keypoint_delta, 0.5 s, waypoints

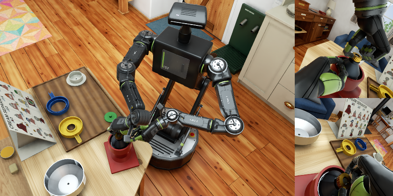R -101 1023 621, 0 100 0, -93 0 36, 17, tips 15 24 107, 17 68 108, 7 45 63, -10 42 56, -22 41 51. L -44 1059 668, -88 42 22, 25 3 97, 0, tips 32 -78 95, 29 -111 121, 6 -40 64, -10 -37 59, -22 -38 54. Base. Camera 1965, 3 76 65, 100 -3 0

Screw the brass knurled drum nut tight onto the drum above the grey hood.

R497502499513499505490499497t499493500i499507499m500499505r500497503l500500501 L494506502505501509504502509t501500500i496515505m500500500r500500500l500501500 B500500500
